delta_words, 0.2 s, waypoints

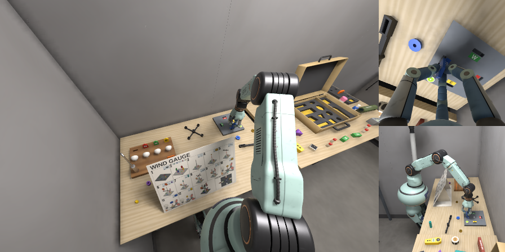R 323 708 577, 4 100 -5, -32 6 95, 2, tips 0 -12 146, 6 5 146, -6 5 145. Base. Camera 771, 0 78 62, 100 0 0

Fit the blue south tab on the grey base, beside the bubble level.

R down 11 tipaway 0 close 2t500514493i486490490m513491491 B500500500
